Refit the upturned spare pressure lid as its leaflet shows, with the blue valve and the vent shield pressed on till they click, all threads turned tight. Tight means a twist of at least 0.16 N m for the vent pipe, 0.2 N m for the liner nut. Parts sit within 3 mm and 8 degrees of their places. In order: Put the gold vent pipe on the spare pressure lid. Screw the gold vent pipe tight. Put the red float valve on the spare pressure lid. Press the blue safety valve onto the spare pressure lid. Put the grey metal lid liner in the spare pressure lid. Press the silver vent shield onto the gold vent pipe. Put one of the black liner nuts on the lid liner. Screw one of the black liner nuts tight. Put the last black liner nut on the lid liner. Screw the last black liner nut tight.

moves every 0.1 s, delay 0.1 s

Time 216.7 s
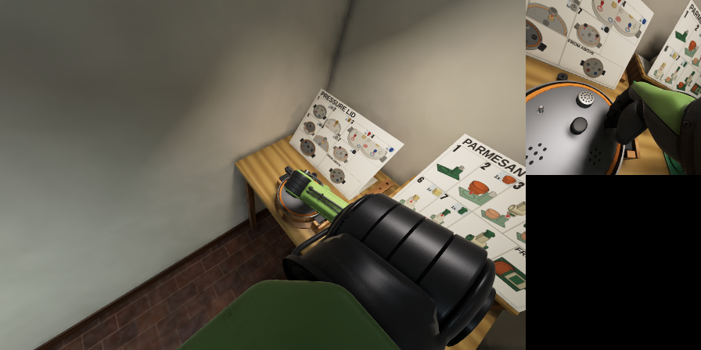C555 R555677342501600501598499522019t514528624i524561625m506562625r490543555e579623281 E463554

hold
Rt503511498i499493498m500494498
R500499501500496500500t501504499i500498499m500498499
R501500501499479502500t500499500i500501500m500501500
R501500502499461502500t500498500i500502500m500502500
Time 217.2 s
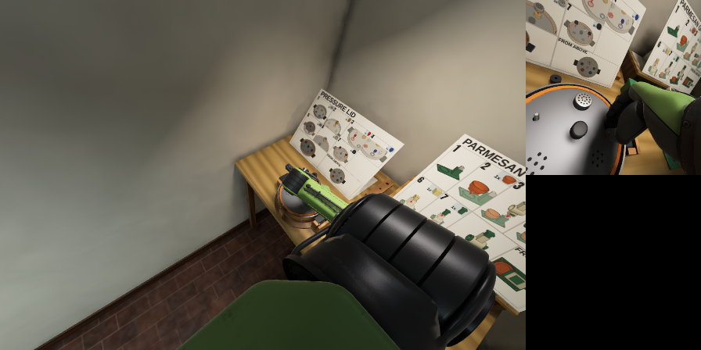C555 R555677342502600501598498518019t514528624i524561625m506562625r490543555e578623282 E463554

R501500501499453502500t500497500i500503500m500503500
R500500500500451501500t500497500i500504500m500504500
R499500499501450500500t500496500i500507500m500506500r500498505
R499500499501450500500t501497500r500499505
R499501499501450500500t501500500r500499505
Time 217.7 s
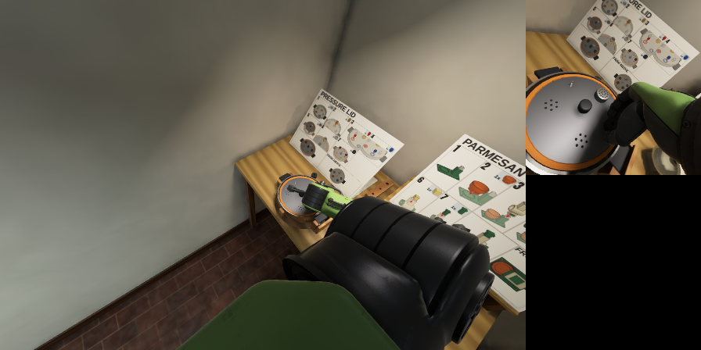C555 R555677343500600500554500584030t514523624i524567625m506568625r490542557e598608277 E463554

R499501500499450500500r500499505
R500500500498451500500r500499505
R500500500497451500500t500501500
R499500500498450500500r500500502
R500499500499453501500
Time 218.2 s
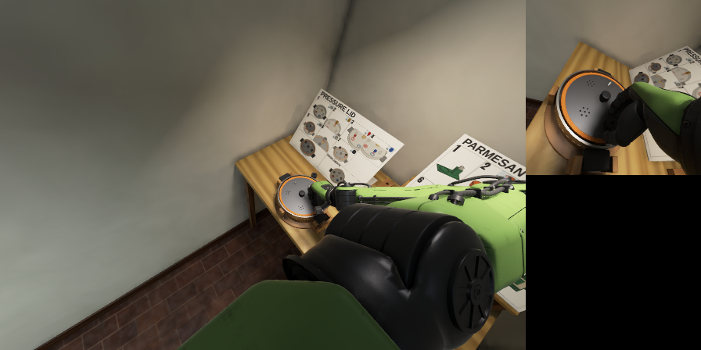C555 R555677342501600499476501597033t515523624i524571626m506571625r490540565e610580291 E463554

R501498499500470501500
R501499499500489501500
hold
hold
Rt500504500i499495500m500496500
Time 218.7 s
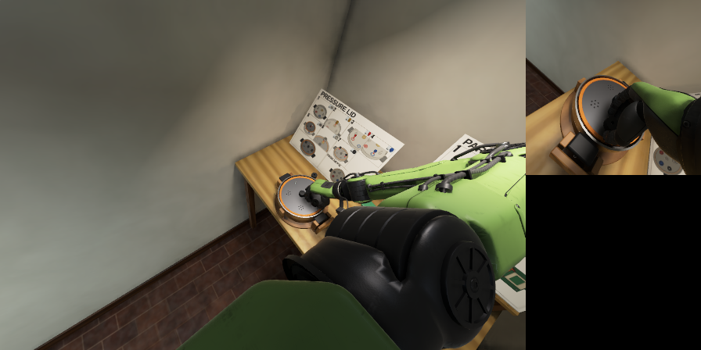C555 R555677342501600499429501571033t515523624i524571626m506571625r490540566e609571299 E463554

R500500501t500505500i499494500m500495500
Ri500494500m500495500
Rt500504500i500494500m500495500
Rt500499500i500494500m500495500
Ri500499500m500495500
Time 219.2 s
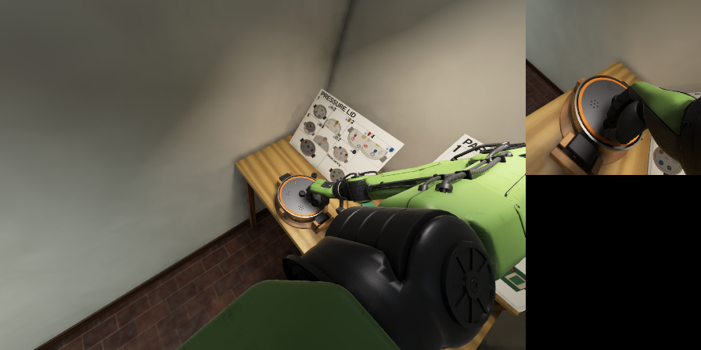C555 R555677342501600499429501571022t515527625i524564626m506565625r490540566e609572299 E463554

Rt500505499i499497499m500498499
Rt501513497i499495498m500497498r500500498
R500500499500503500500t501514497i499494498m500497498r500500497
R500501500500520499500t501512497m500496498r500500497
R500501501500539499500t501512497i499493498m500494498r500500497
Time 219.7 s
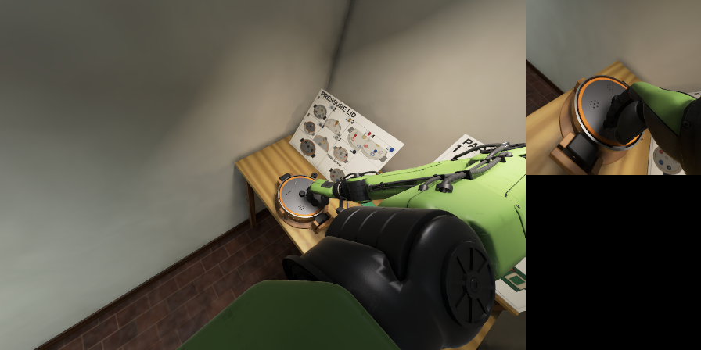C555 R555677342501600498431502572019t515528624i524562626m506563625r490541564e609572299 E463554

R501500500501548500500t502513497r500500497
R501500500502550501500t502515496i499493498r500500497
R501501500503550500500t503516495m499493497r500500497
R500501501501550500500t502517495i498492497r500501497
R500500501500550500500
